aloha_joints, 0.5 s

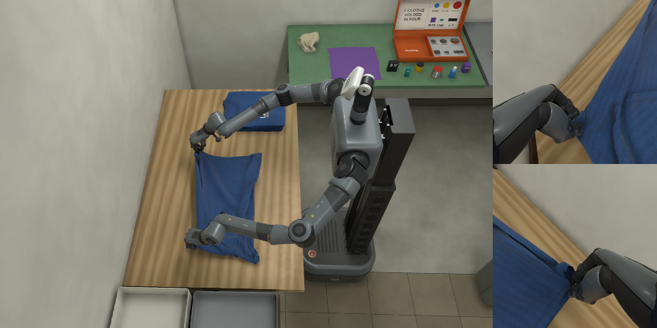R joints 55 35 -57 64 43 -46 36, 762 -159 95, 6 1 -100, 98 18 6, 0, tips 15 38 124, 24 53 125, 6 50 125, -13 48 121. L joints 47 57 -56 71 72 -36 5, 716 346 79, 5 -1 -100, -95 30 -5, 2, tips 16 -35 124, 24 -54 125, 6 -53 125, -13 -47 121. Torso joints 697. Base. Camera 381 1107 1758, 7 -58 -81, -100 -5 -5
[0.825, 0.999, -0.986, 1.238, 1.254, -0.635, 0.088, 0.03, 0.016, -0.035, 0.124, 0.024, -0.054, 0.125, 0.006, -0.053, 0.125, -0.013, -0.047, 0.121, 0.952, 0.603, -0.992, 1.124, 0.742, -0.811, 0.620, 0.00, 0.015, 0.038, 0.124, 0.024, 0.053, 0.125, 0.006, 0.050, 0.125, -0.013, 0.048, 0.121, 0.697, 0.000, 0.000, 0.000]

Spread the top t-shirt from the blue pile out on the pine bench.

[0.792, 1.114, -0.978, 1.432, 1.105, -0.620, 0.341, 0.00, 0.020, -0.067, 0.110, 0.023, -0.036, 0.117, 0.006, -0.043, 0.120, -0.012, -0.047, 0.121, 0.881, 0.723, -0.934, 1.327, 0.639, -0.872, 0.756, 0.01, 0.021, 0.070, 0.110, 0.023, 0.034, 0.117, 0.006, 0.040, 0.120, -0.013, 0.047, 0.121, 0.697, 0.000, 0.000, 0.000]
